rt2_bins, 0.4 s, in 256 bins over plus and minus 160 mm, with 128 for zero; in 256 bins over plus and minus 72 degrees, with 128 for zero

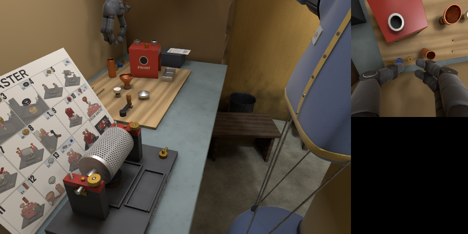R 889 -418 967, 1 3 -100, 32 95 3, 28, tips 0 -26 177, 15 24 178, -15 24 178. Camera 420 673 1293, 13 -83 -55, -98 -18 3

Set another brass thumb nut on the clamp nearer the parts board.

0 141 128 90 128 128 102 208 128 128 128 128 128 128 128 128 128
